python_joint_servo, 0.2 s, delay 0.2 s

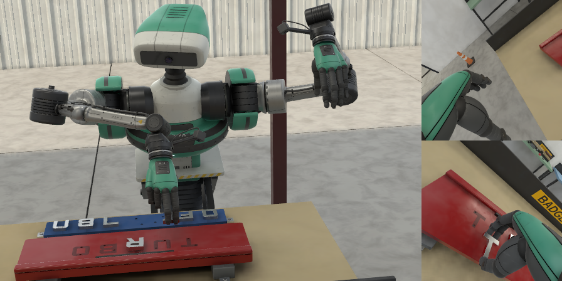R joints 122 32 -104 100 72 -71 73, 582 -54 98, -1 0 -100, 100 0 -1, 40, tips 15 19 124, 24 74 125, 6 74 125, -10 43 56, -22 42 51. L joints 120 75 -57 104 89 -105 28, 447 361 332, 0 0 -100, -100 0 0, 96, tips 15 12 123, 21 -106 124, 4 -106 125, -13 -107 122, -28 -104 102. Torso joints 183. Base. Camera 2116 -98 811, -94 9 -32, 11 99 -4
right.servo_j([2.132, 0.565, -1.820, 1.754, 1.252, -1.234, 1.269])
right.gripper.move(0.040)
right.move_thumb(0.015, 0.019, 0.124)
right.move_index(0.024, 0.074, 0.125)
right.move_middle(0.006, 0.074, 0.125)
right.move_ring(-0.010, 0.043, 0.056)
right.move_little(-0.022, 0.042, 0.051)
left.servo_j([2.089, 1.302, -0.996, 1.812, 1.546, -1.840, 0.481])
left.gripper.move(0.096)
left.move_thumb(0.015, 0.012, 0.123)
left.move_index(0.021, -0.106, 0.124)
left.move_middle(0.004, -0.106, 0.125)
left.move_ring(-0.013, -0.107, 0.122)
left.move_little(-0.028, -0.104, 0.102)
torso.move(0.183)
base.move(0.000, 0.000, 0.000)

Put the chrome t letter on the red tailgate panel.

right.servo_j([2.050, 0.360, -1.814, 1.428, 1.259, -1.168, 1.174])
right.gripper.move(0.026)
right.move_thumb(0.017, 0.041, 0.119)
right.move_index(0.023, 0.061, 0.123)
right.move_middle(0.005, 0.062, 0.121)
right.move_ring(-0.010, 0.043, 0.055)
right.move_little(-0.021, 0.041, 0.051)
left.servo_j([2.084, 1.305, -0.999, 1.816, 1.547, -1.834, 0.483])
torso.move(0.185)
